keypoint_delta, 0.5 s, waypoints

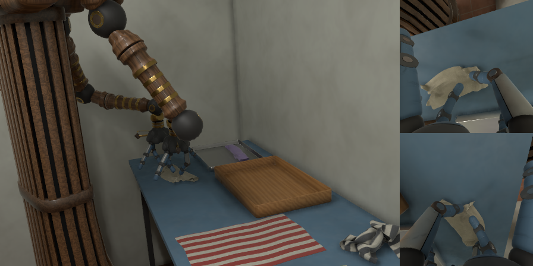R -160 659 1802, -6 99 9, -80 -10 59, 25, tips 0 -22 179, 146 0 157, 0 22 179, -146 0 158. L -242 660 1949, 1 100 0, -74 0 67, 27, tips 0 23 179, 145 0 159, 0 -23 179, -146 0 157. Base. Camera 725, -2 26 97, 100 8 0

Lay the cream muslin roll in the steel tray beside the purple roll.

R500494499502501498495500504i500500500m500501501r500500500 L500494499503501498496501504t500501500i502500499m500500500r500500500 B500500500
